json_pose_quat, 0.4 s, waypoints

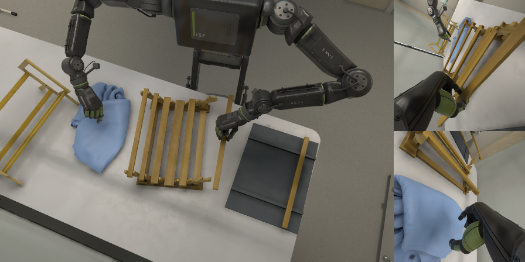R 354 -452 851, 39 -19 -90, 44 90 0, 34, tips 15 13 125, 15 80 125, 6 43 75, -10 40 67, -21 39 60. L 363 99 906, 42 -1 -91, -3 100 -3, 7, tips 15 -31 124, 16 -61 125, 7 -45 63, -10 -43 56, -22 -42 51. Base. Camera 889 120 2009, -43 -10 -90, -21 98 -1
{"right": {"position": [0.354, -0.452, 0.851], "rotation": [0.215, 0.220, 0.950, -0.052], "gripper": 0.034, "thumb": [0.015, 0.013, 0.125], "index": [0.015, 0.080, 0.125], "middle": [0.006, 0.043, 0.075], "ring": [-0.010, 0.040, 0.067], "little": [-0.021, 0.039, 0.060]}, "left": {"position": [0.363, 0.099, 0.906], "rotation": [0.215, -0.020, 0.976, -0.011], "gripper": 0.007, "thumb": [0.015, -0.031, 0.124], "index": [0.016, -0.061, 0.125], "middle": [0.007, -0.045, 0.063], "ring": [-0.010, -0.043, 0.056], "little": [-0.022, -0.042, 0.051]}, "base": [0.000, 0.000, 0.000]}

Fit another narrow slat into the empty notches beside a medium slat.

{"right": {"rotation": [0.215, 0.219, 0.950, -0.053], "gripper": 0.032, "index": [0.015, 0.081, 0.125], "ring": [-0.010, 0.040, 0.066], "little": [-0.021, 0.040, 0.059]}, "left": {"position": [0.341, 0.013, 0.886], "rotation": [0.215, -0.026, 0.976, -0.011], "gripper": 0.000, "thumb": [0.017, -0.048, 0.119], "index": [0.018, -0.045, 0.120], "ring": [-0.010, -0.044, 0.055], "little": [-0.021, -0.041, 0.051]}}
